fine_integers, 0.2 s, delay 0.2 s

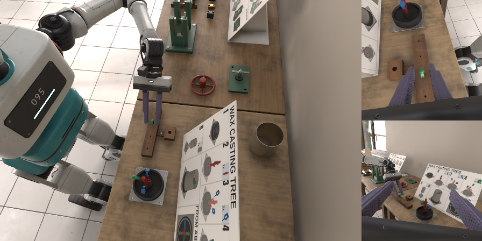R 246 -292 295, 59 80 -7, 80 -59 -7, 128. L 380 137 52, 10 -64 -76, -99 -16 0, 32. Base. Camera 629 -199 794, -17 43 -88, 95 30 -4
24646,-29187,29482,-17363,-8064,-15638,12800,37981,13655,5159,19711,-16749,7251,3194,0,0,0

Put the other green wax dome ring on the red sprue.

24645,-29190,29484,-17361,-8062,-15639,12800,37986,13732,5172,19768,-16818,7192,0,8,-2,0
